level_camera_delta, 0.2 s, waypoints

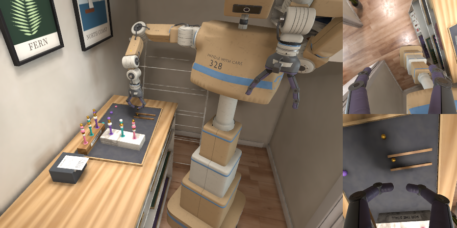R -197 713 1153, 1 100 0, 94 -1 -34, 24, tips 0 -21 130, 0 20 131. L 340 321 612, 0 100 0, -82 0 57, 126, tips 0 75 146, 0 -74 147. Base. Camera 806, 2 54 84, 100 -4 0

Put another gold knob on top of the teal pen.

R496547551499478500499t500500500i500501500 L500500499500500500500 B500500500
